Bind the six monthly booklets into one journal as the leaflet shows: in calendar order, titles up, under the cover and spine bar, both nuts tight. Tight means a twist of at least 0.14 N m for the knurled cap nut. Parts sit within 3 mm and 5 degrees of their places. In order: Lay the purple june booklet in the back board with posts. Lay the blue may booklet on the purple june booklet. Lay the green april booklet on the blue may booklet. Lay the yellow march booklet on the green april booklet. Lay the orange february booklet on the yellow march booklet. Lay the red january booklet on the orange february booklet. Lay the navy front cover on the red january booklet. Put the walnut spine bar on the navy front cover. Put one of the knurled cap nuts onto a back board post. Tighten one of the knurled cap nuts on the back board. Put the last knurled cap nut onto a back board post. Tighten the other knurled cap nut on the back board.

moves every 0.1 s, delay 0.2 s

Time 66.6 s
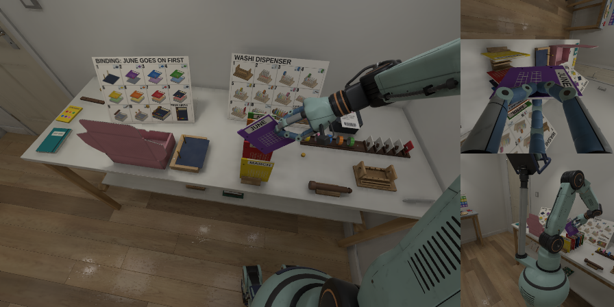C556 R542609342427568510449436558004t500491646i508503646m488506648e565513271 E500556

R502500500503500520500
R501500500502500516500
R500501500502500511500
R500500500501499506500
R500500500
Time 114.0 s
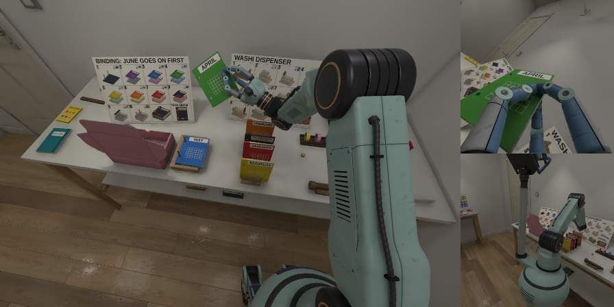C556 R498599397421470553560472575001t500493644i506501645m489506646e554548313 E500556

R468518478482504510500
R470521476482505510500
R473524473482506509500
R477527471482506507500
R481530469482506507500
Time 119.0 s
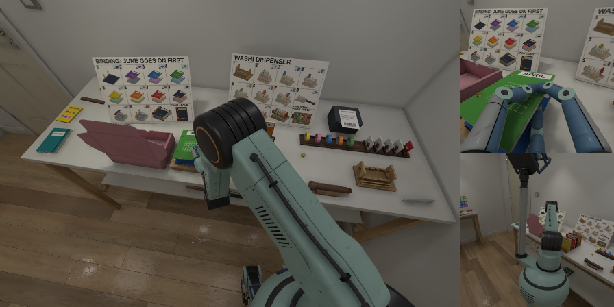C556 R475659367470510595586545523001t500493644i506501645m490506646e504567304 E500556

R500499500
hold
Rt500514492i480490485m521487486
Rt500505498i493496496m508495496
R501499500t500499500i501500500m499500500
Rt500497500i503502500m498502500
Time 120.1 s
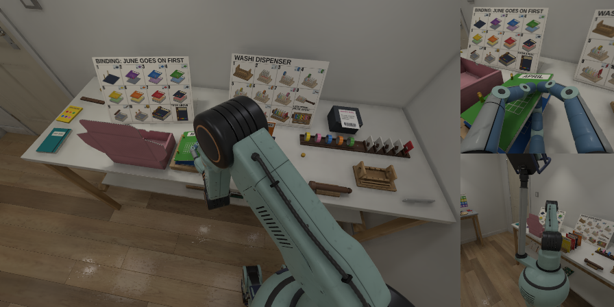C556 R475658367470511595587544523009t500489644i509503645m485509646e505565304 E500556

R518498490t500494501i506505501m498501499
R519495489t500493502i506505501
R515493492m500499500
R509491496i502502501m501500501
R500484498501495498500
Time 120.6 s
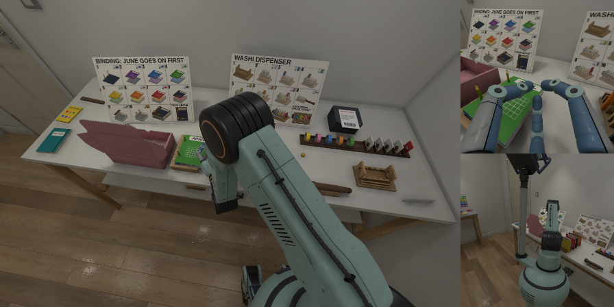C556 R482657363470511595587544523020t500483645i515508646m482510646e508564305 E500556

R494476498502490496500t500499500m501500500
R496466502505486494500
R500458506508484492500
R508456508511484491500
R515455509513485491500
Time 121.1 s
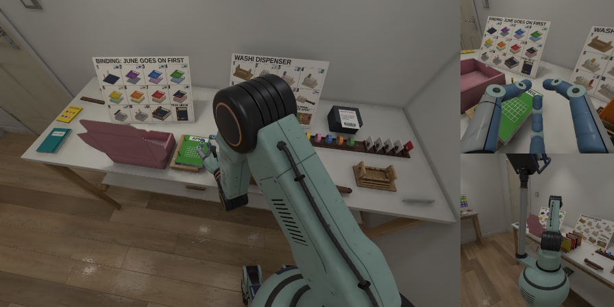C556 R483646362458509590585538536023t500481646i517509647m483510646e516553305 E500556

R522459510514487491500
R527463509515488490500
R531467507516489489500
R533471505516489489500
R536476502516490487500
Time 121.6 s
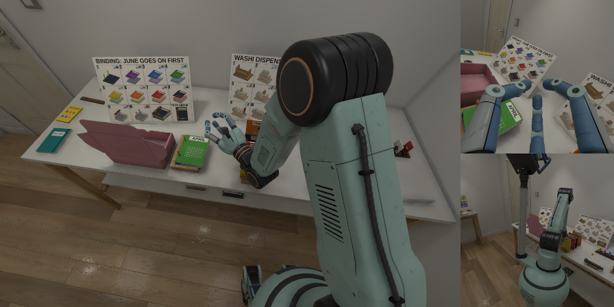C556 R491623366437498578577511563023t500480646i517509647m483510646e538538303 E500556

R538481499516491486500
R540486496516491486500
R541491494515491485500
R541497492514492484500
R540502489513492484500
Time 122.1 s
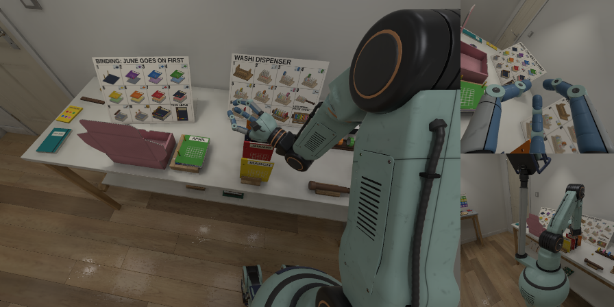C556 R511611366423494564563473573023t500480646i517509647m483510646e558531299 E500556

R539509486512491484500
R539514484512490483500
R538520481510490484500
R536525479509490484500
R532531478508489485500
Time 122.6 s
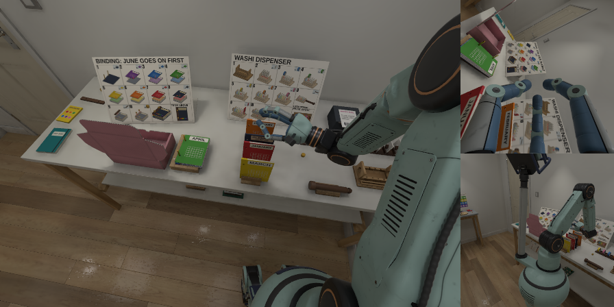C556 R533613358413505550536438570023t500480646i517510647m483510646e574530296 E500556

R529536476507488485500
R524541475507487486500
R517544474506487488500
R510549473505486489500
R504548474504486491500
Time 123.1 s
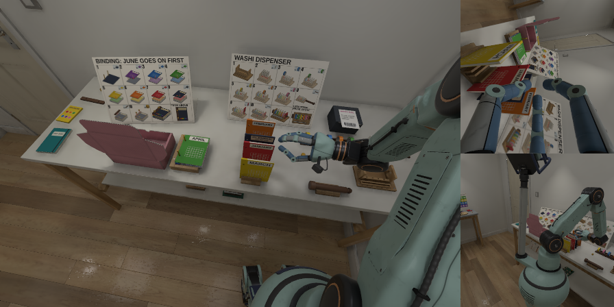C556 R550631345409523533503422563023t500480646i517510647m483510646e587536297 E500556

R500537480503488494500
R498526486502492496500
R497513493501496498500
hold
hold
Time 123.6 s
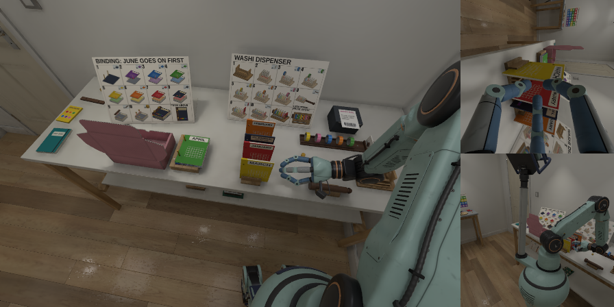C556 R553653332407533515479418554023t500480646i517510647m483510646e594549304 E500556

hold
hold
R489502502
R478505503
R476507503
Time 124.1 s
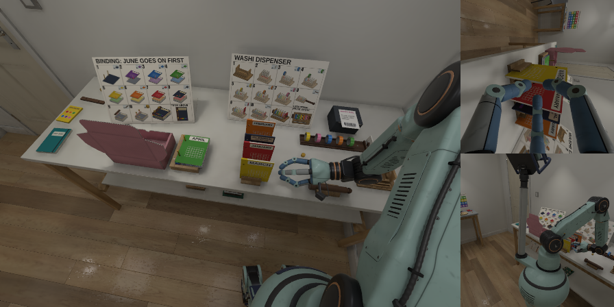C556 R552654332407534514478418553023t500480646i517510647m483510646e594549305 E500556

R479507503500500499500
R486505502
R491503501t500504500i495498500m504498500
R496502501
R498501501t500504500i495497499m504498500
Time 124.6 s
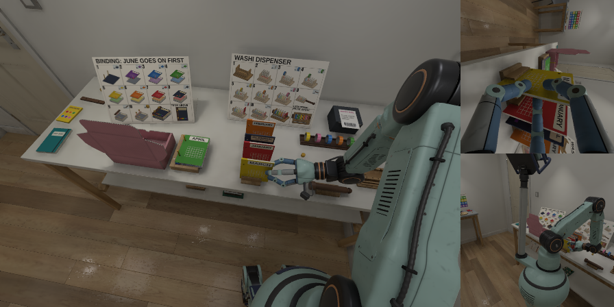C556 R541658333407535514477419553023t500480646i517509647m483510646e588551309 E500556

Rt500504500i495497499m504497500
R499500500t500504500i496497500m504497500
Rt500504500i496498500m504497500
Rt500504500i496498500m499500500
R500499500t500504501i495498500m499500500
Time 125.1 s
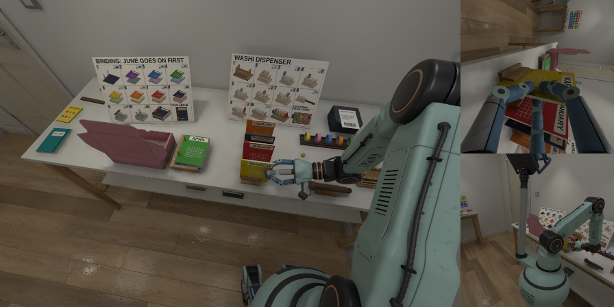C556 R540658333407535514477419553010t500487646i511506647m488507647e587551309 E500556

Rt500499500i494497499
R500499500
Rt500508495i489494493m513493493
Rt500518490i480489484m523487485
Rt500524486i473486476m530484477
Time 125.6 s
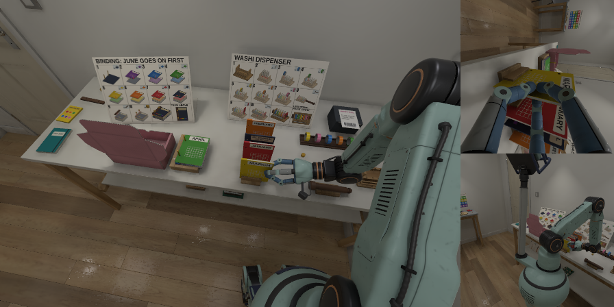C556 R540658333407535514477419553007t500488647i507503647m486507647e587551309 E500556

R500499500t500519489i477488481m526486481
R500495499t500513493i483492488m519490488
R500490499t500508496i488494492m515493492
R500485500t500506497i491496494m511494494
R500481500t500504498i493497496m509496496
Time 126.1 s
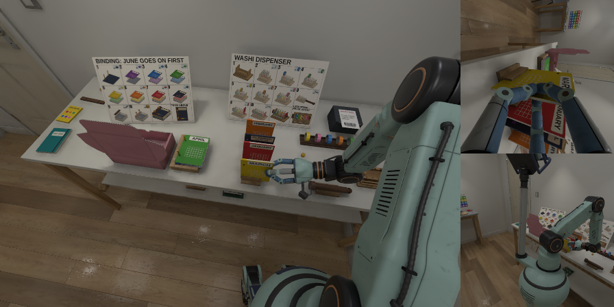C556 R540657333407535514477419553001t500493645i505502645m488506646e587550309 E500556

R500480500t500503499i495498497m507496497
R500479500t500502499i496499497m506497497
R500479500500499501500t500502499i496499498
R500479500t500501499i497499498m505498497
R501476500501500504500t500501500i497500499m505498498
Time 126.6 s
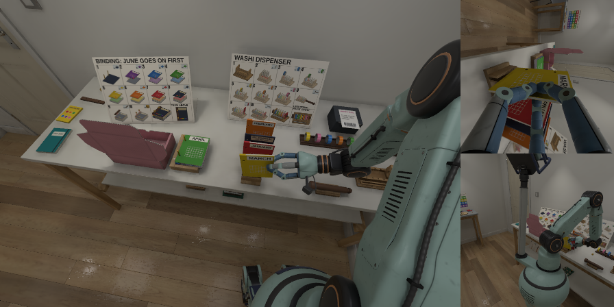C556 R540646333407535514477419554004t500492646i506503646m487506647e584541303 E500556

R501472500501500507500
R500468500501500509500t500501500i498500499m504498498
R500464500502500511500
R500463500502500511500m504499498
R500464500502500511500
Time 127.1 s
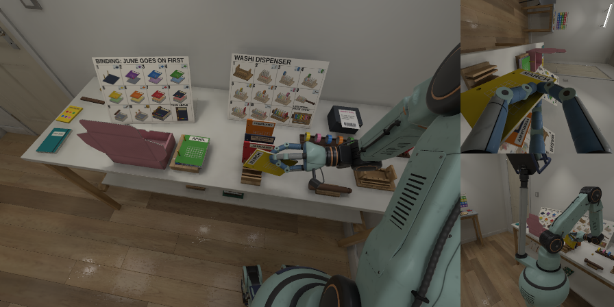C556 R540630333404525514486416552005t500491646i507503646m487506647e583534297 E500556

R500470500502500510500
R500478500501499509500
R500488500
R500497500500500502500
hold
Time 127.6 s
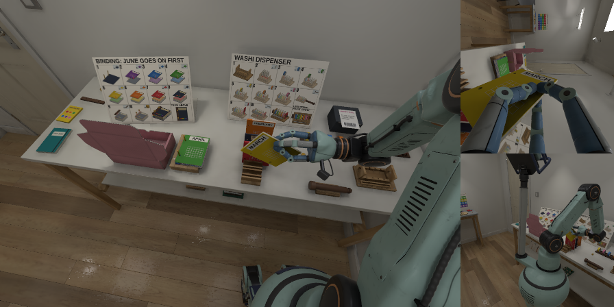C556 R540614333401508514500414550005t500491646i507503646m487507647e582530293 E500556

hold
R500499500t500503499i496498498m506497497
R499498501500501501500t500509495i487494492m515492492
R493498507498504502500t500517490i478488484m524487484
R486497515496508503500t500521486i473486478m529484478
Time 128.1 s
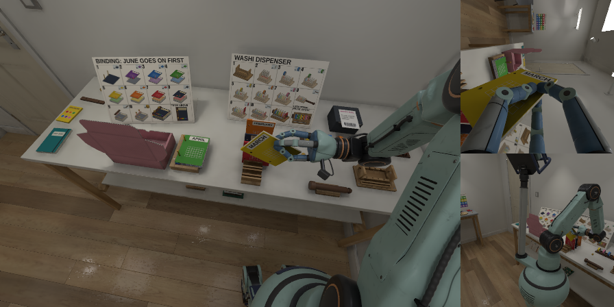C556 R540613333401507514501414550004t500491646i507503646m487507647e582530293 E500556

R476497522492512506500
R469498526489514508500
R466501525486514509500
R466504523484513510500
R465507520483512511500
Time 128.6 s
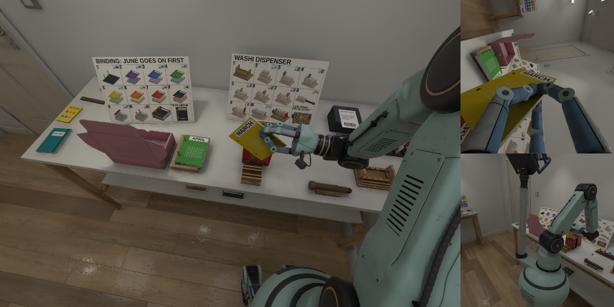C556 R528612344405501532520422560001t500493645i505502645m489506646e576530295 E500556

R464509518482511511500
R465512514482509511500
R465514511482509511500
R465516509481509511500
R466518506481509511500
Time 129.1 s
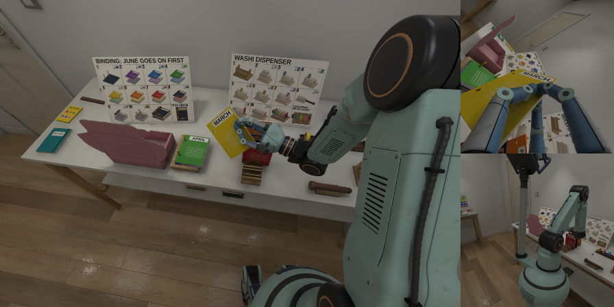C556 R509616354414496550546451575001t500493645i505502645m489506646e563534301 E500556

R466521504480509511500
R468523501481509511500
R469525499481510511500
R471526498481510510500
R473527496481511510500
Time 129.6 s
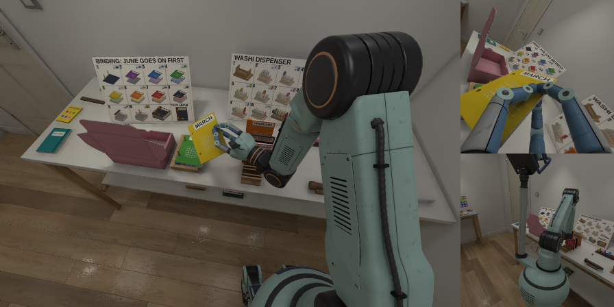C556 R492627357424500565564490576001t500493645i505502645m489506646e545540306 E500556

R477528495482512510500
R482528495484513510500
R488528496485514510500
R495527499486516509500
R502525502488518509500
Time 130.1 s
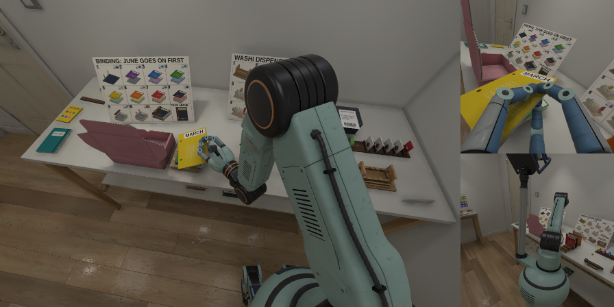C556 R480643356438511578577527558001t500493645i505502645m489506646e526548306 E500556

R507518504492515507500
R508511505495511504500
R506506504497506502500
hold
R500500500500501500500
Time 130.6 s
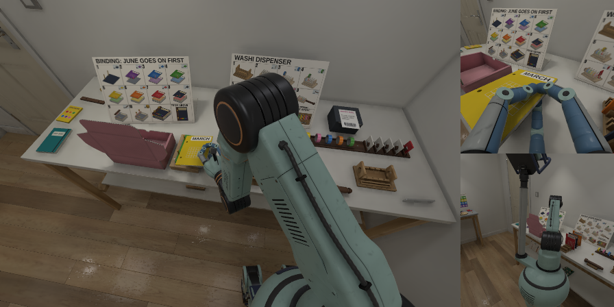C556 R482653358457518589584544531001t500493645i505502645m489506646e514555304 E500556

hold
hold
R500499500
hold
hold
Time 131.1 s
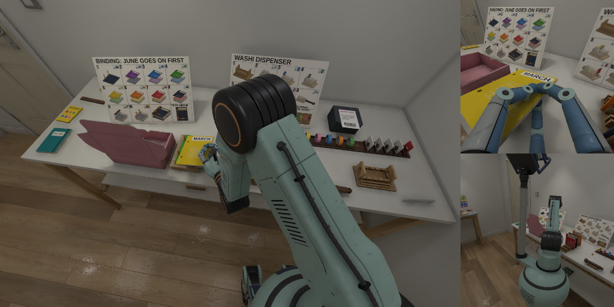C556 R482653358459518589584545530001t500493645i505502645m489506646e514555304 E500556

hold
R495502509503500501500
R490505517506500503500
R489506519506499503500
R490506517505499503500
R492505515503500503500
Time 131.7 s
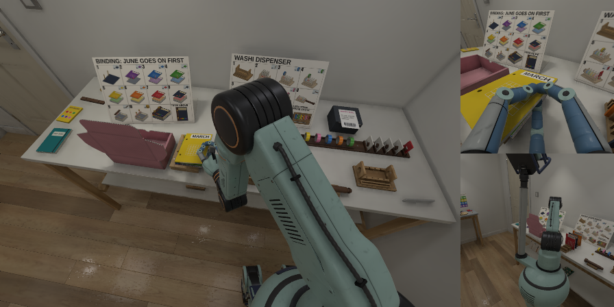C556 R480654362458513590583545532001t500493645i505502645m489506646e512559306 E500556

R493506512501500503500
R496506507
R499507502
R501506500500500499500
R501506500500500498500
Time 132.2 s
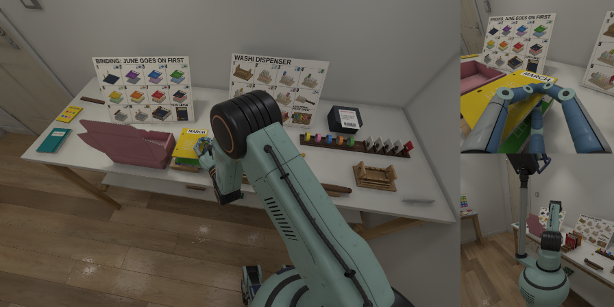C556 R476657369457507590581547535001t500493645i505502645m489506646e511566309 E500556

R500504499499500498500
R499502498
R498501499
R498501501
R499500502500500496500
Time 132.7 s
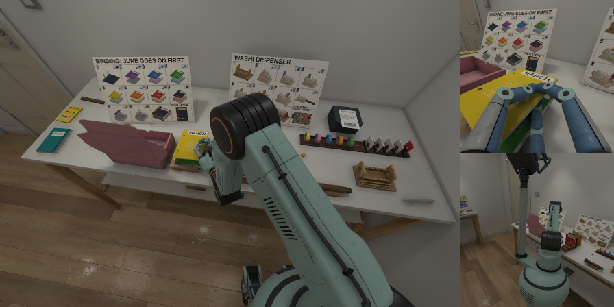C556 R476660369458509590582545534001t500493645i505502645m489506646e511567309 E500556

R500499500499500493500
hold
hold
hold
hold
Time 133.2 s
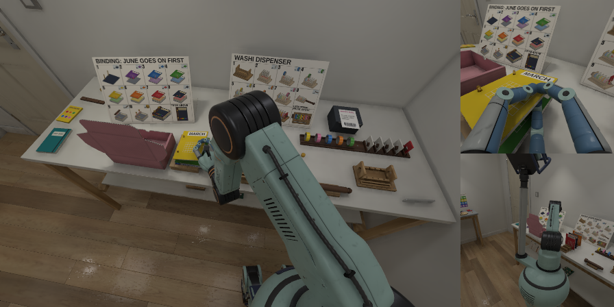C556 R475660369458512590585540534001t500493645i505502645m489506646e511566309 E500556

R500500500500500499500t500510494i486493491m515491491
R501499500t500501500i499500500m501500500
R501498500500500500500t500498500i502501500m498501500
Rt500496500i503502500m497502500
R501499500t500494500i506504500m496502499
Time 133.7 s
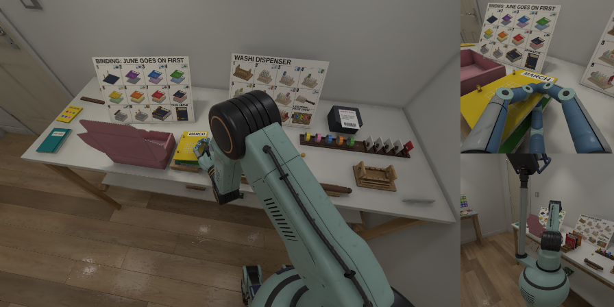C556 R475660369458513590585540534002t500492645i506502646m488506647e511565308 E500556

R502499499t500494500i506505500m497503499
R508500495t500495501i505504501m497502500
R515500492t500494501i506504501m496503500
R519498490
R518495490
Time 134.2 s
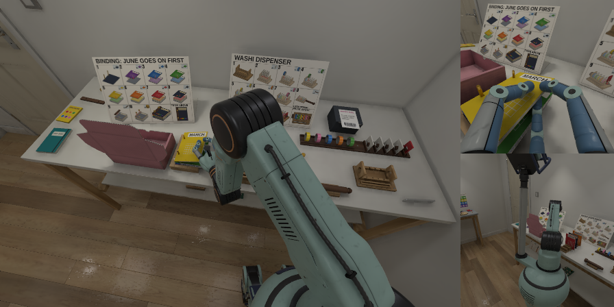C556 R477659368458513590585540534018t500485646i512507646m482510647e512565309 E500556

R514493492i502501500m503499500
R508491495i501501500
R500483498502495499500m503498500
R495474500504490498500
R497465506507487498500
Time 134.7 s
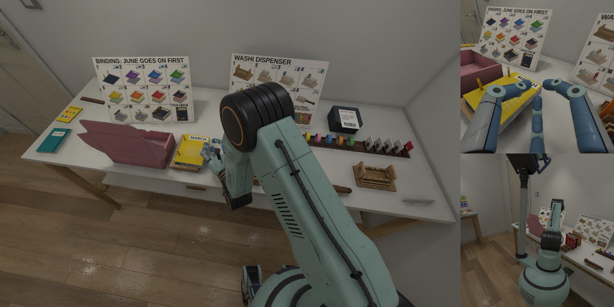C556 R485656363458513590585540534025t500480647i517509647m481511647e516561309 E500556

R499458513510486497500
R504456519513486496500
R509459523516487496500
R515464525517488496500
R521466526518489495500
